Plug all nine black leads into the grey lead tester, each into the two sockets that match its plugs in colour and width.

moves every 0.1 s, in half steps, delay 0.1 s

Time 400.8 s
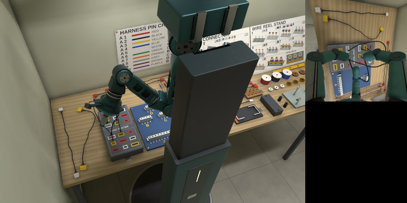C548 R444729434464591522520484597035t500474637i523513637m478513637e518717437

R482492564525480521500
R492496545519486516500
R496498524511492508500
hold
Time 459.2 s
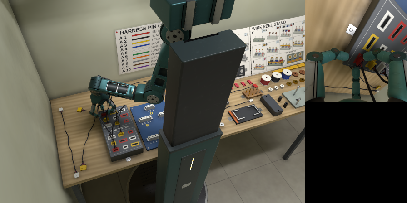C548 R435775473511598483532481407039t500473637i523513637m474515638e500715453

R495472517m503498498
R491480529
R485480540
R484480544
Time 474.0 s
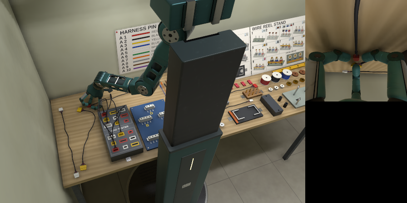C548 R410787494457587476505475403024t500478636i520511636m486508634e492712463

R502474500
R511442506t500501500i499499500m498501501
R524422513i498499499m497502502
R519444510m496502502
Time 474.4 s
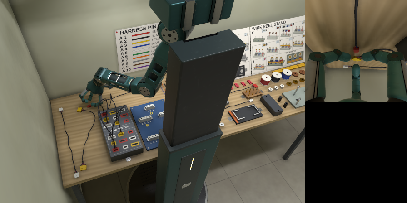C548 R412779495457587476505475403025t500478637i520512637m485509634e495713462

R508480503
Rm498501501
hold
R498500500
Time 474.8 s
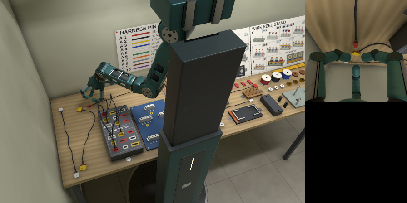C548 R414774496457587476505475403026t500478637i519511637m482510636e497714461

hold
R500498500
hold
hold
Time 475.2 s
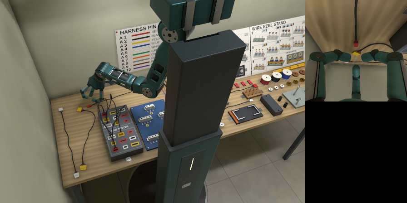C548 R414774496456587475505475403027t500478637i519511637m482510636e497714461

hold
R514484515503508492500
R531468532509518483500
R550460548513530474500
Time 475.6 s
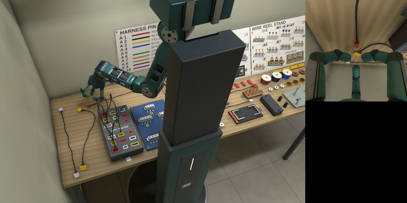C548 R416771498459589479500477403027t500478637i519511637m482511636e497714461

R567458555516540466500
R577464557517546464500
R579472555517548464500
R584480554519548465500
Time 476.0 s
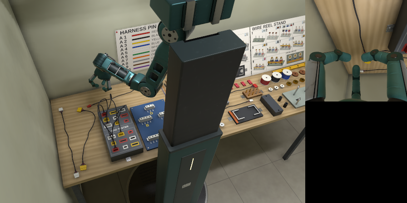C548 R431763511478597499467492406027t500478637i519511637m482511636e496713462

R586486552521546465500
R590490551521546465500
R595494550521546465500
R597502550521544465500
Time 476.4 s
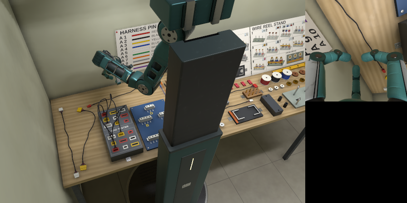C548 R451760522505598517438516424027t500478637i519511637m482511636e493712464

R597512550520538467500
R597524548520532471500
R595536546517526475500
R590550541512520480500
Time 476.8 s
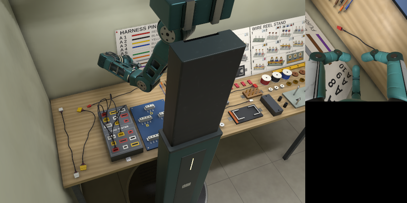C548 R473764533532591525426541447027t500478637i519511637m482511636e493712468

R581558533509512485500
R559550523505506493500
R535536510
R513518504
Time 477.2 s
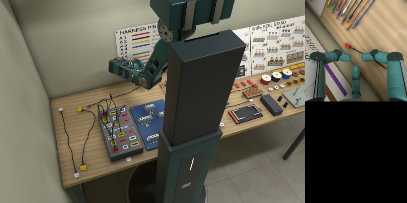C548 R488775539542587526426550455027t500478637i519511637m482511636e495711472

hold
hold
hold
R518524515493484507500
R531544528485470516500
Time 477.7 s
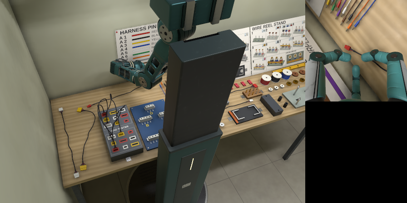C548 R489776540542587527426550455027t500478637i519511637m482511636e495711472

R532546524487470516500
R524536515492478511500
R513526506
R504516503500496502500
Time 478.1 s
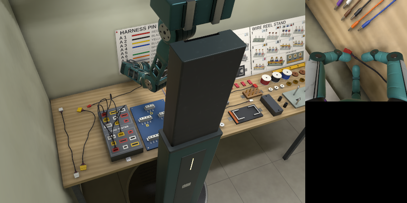C548 R495785544529592525432538437027t500478637i519511637m482511636e503714470

R498508502
R500504500
R500502500
hold
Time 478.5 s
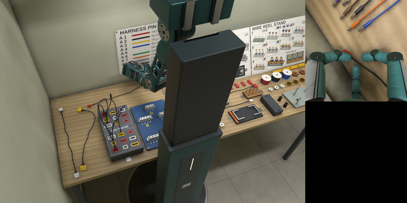C548 R495788545528593526433538436027t500478637i519511637m482511636e503714470

hold
R508500491
R515500484
R518500481
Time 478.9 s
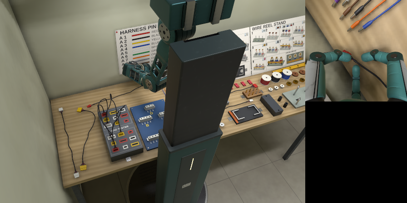C548 R496788544527593526433538436027t500478637i519511637m482511636e503714469

R515498482
hold
R500496500
R500484502
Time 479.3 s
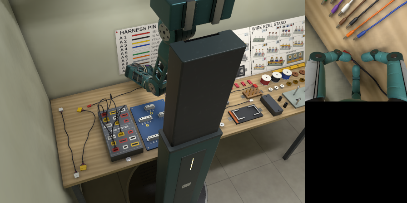C548 R499787541527593526433537436027t500478637i519511637m482511636e506715465

R500470500500500498500
R496458499508504491500
R489452504513506486500
R480466511513504486500
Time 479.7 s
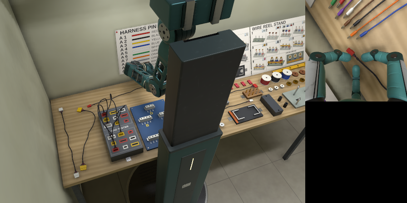C548 R498781541530591527434541437027t500478637i519511637m482511636e507715464

R477484514510504490500
R486494510
hold
hold
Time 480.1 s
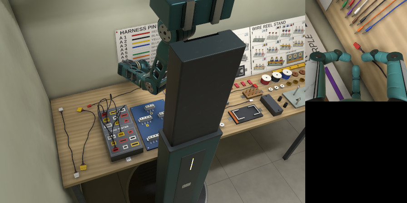C548 R495776543538587533435550443027t500478637i519511637m482511636e503714467

hold
hold
hold
R500504500
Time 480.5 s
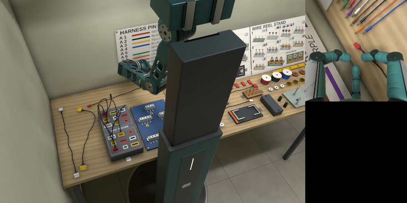C548 R495776543538587533435550443027t500478637i519511637m482511636e503714467

hold
R500500500
hold
hold
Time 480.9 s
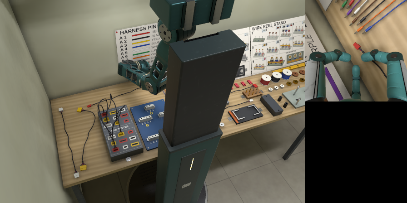C548 R495777543538587533435550443027t500478637i519511637m482511636e503714467

R521522510500502500500
R540544517500504500500
R540546517500504500500
R528536513
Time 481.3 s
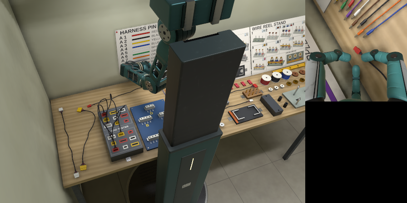C548 R499781545538587532434550443027t500478637i519511637m482511636e503714469

R515524507
R504512501
R500506500
hold
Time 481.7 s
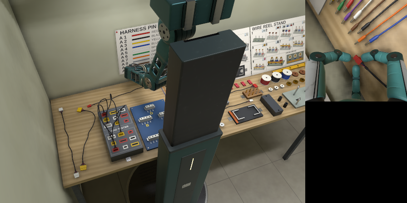C548 R503787547538587532434550444027t500478637i519511637m482511636e502713472

R500504500
hold
hold
Rt500503500i498499501m502499501
Rt500509499i493496500m507496500
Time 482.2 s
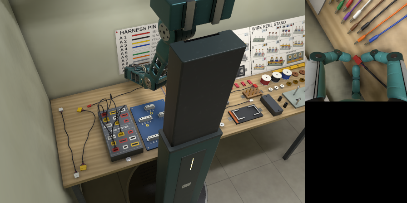C548 R503787547538587532434550444026t500479637i519511636m482510636e502713472

Rt500502499i499499499m502499499
Rt500505497i492496495m508496495
Rt500509494i487492490m513492490
Rt500513491i482490486m518490486
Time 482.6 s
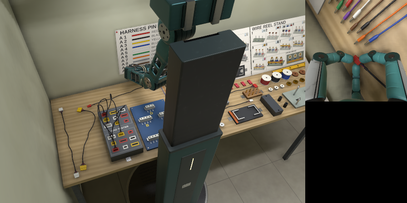C548 R503788547538587532434550444015t500485634i515509635m486508635e502713472

Rt500509494
Rt500504498
Rt500500502
hold
Rt500500501
hold
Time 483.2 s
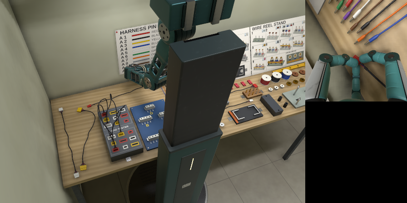C548 R503787547538587532434550444008t500496628i515509635m486508635e502713472

Rt500500499
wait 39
R500496500
R500488500
R500476500
R500470500
R500480498
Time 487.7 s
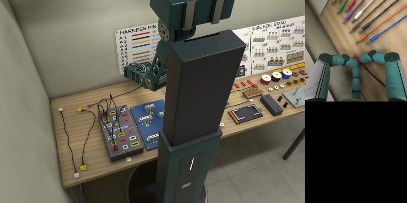C548 R503785547538587532434550444008t500496628i515509636m486508636e503713470

hold
hold
R500500502
hold
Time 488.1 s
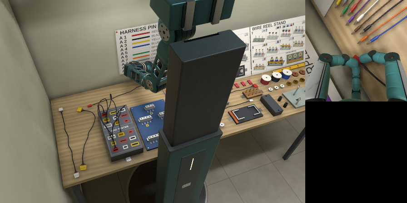C548 R503782547538587532434550444008t500496628i515509636m486508636e504714469

hold
R500496500
R500484500e498484502
R500468500e498464502
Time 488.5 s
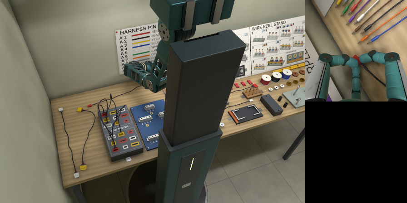C548 R503782547538587532434550444008t500496628i515509636m486508636e504714469

R500456500e500454502
R500452500e500456500
R500454498e500458500
R500466498e497460504
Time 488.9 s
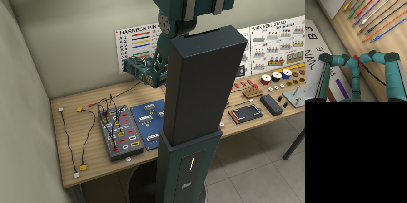C548 R503773547538587532434550444008t500496628i515509636m486508636e504705469

R500484500
hold
hold
hold
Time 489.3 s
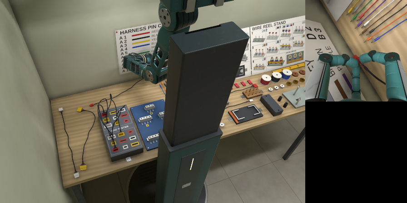C548 R503769547538587532434550444008t500496628i515509636m486508636e504700469

hold
hold
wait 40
R516480501497508504500
R534458502492514509500
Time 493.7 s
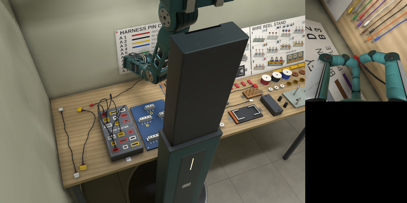C548 R503768547538587531433550444008t500496628i515509636m486508636e504700469

R554436504489518518500
R569422500487522524500
R577420488486528530500
R577434469485530536500
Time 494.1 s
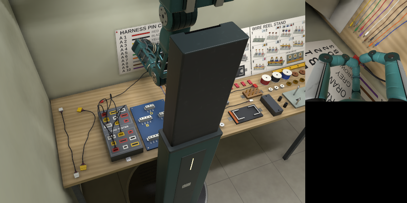C548 R515754546528594519419534452008t500496628i515509636m486508635e509702467

R553462443484530542500
R519492420483528546500
R477512412483522548500
R448524415487518550500
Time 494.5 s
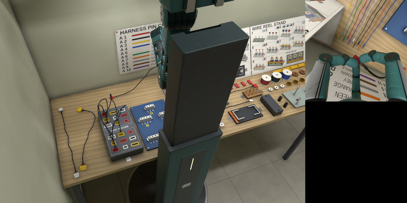C548 R523748532498600504405499469008t500496628i515509636m487508635e515703462

R429530424491516551500
R419532432491516551500
R415534440491518549500
R415536442492522545500
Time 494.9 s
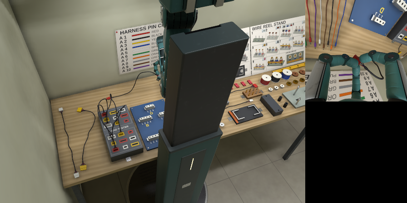C548 R506754516461592500409461482008t500496628i515509636m487508635e517703449

R416536438488524534500
R416534436482524519500
R422532435479522502500
R433530435480520486500
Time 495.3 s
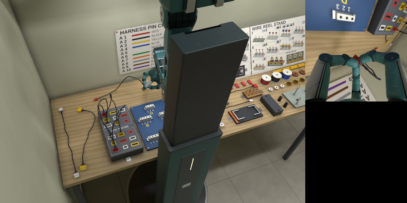C548 R487761502443582500418443503008t500496628i515509636m487508635e519703439

R446526439486518477500
R456524441493518474500
R465524445503518474500
R473522446508516477500
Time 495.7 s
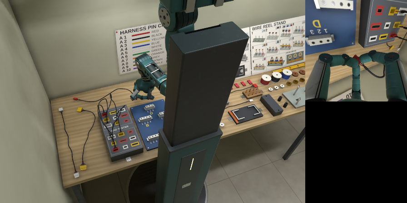C548 R476766489457590500411458519008t500496628i515509636m487508635e524703440

R479518447513516482500
R485516448515518486500
R493510450516520493500
R502502447515522497500
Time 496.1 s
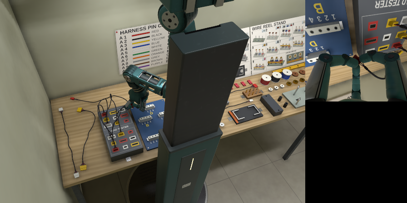C548 R472770478470594515410467528008t500496628i515509636m487508635e530702442

R512496445512524500500
R520490445508528503500
R526486446505530505500
R528484446503530507500
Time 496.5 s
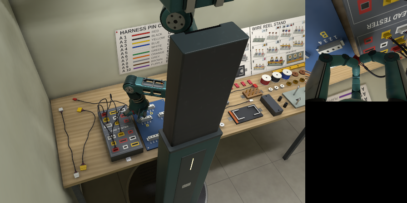C548 R475769466474592528417464542008t500496628i515509636m487508635e539701446

R528486446499530506500
R529488444497530506500
R525490442495530505500
R523492439493530503500
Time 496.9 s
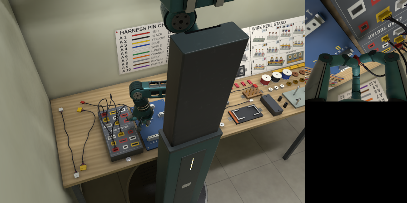C548 R482766454478591534430461560008t500496628i515509636m487508635e546698453

R519494432490530500500
R509498426490532500500
R484506432493536503500
R457516445499538506500
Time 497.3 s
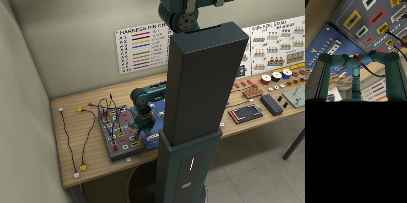C548 R485765440485593534447464576008t500496628i515509636m487508635e544698463

R438530493509530508500
R436538541517520509500
R452532552515510507500
R473520538511502504500
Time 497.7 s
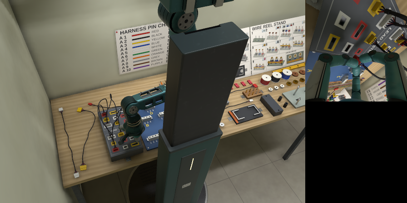C548 R473772441488589544465455582008t500496628i515509636m487508635e534702458

R488510520t500503500i479488484m519489485
hold
R500502502m520489485
Rt500502500i478487483m520488484
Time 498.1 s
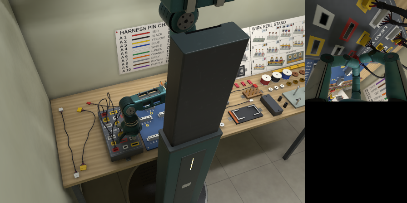C548 R471773445487587547466451580006t500498628i515509637m487508636e532702456

Ri479488484m519489485
Rt500500501i480488485m519489486
Rt500489508i494497498m504498499
Ri493496498m504497499
